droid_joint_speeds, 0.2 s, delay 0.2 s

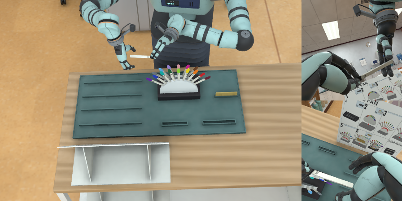R joints 100 53 -52 71 143 -125 102, 558 -140 328, -49 37 -79, 84 -3 -54, 54, tips 13 8 104, 20 75 105, 5 75 105. L joints 87 36 -66 121 25 -103 140, 532 -58 322, 74 -47 -48, -61 -16 -78, 0, tips 14 -36 103, 18 -47 103, 3 -47 103. Torso joints 216. Base. Camera 1625 192 1605, -56 -14 -82, -17 98 -6

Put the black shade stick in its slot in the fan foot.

[-0.48, 0.21, 0.22, 1.24, -0.73, 0.67, 0.38, 0.71, 0.000, -0.016, 0.001, 0.000, -0.035, 0.001, 0.000, -0.037, 0.000, 0.45, 0.61, 0.58, -0.01, 1.67, -0.16, -0.54, 1.00, 0.000, 0.000, 0.000, 0.000, 0.000, 0.000, 0.000, 0.000, 0.000, 0.006, 0.000, 0.000, 0.00]
